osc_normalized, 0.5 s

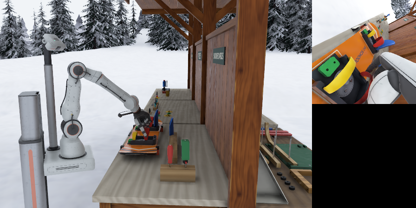R 573 143 122, 37 -16 -92, 35 94 -2, 73, tips 16 1 176, 18 127 177, 9 64 89, -15 61 80, -31 60 72. Base. Camera 45 -1780 677, 30 94 -17, 95 -30 0

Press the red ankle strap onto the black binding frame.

[0.012, 0.002, 0.151, -0.001, 0.004, 0.000, 0.15, 0.000, 0.000, 0.000, 0.000, 0.000, 0.000, 0.000, 0.000, 0.000, 0.000, 0.000, 0.000, 0.000, 0.000, 0.000, 0.000, 0.000, 0.000]
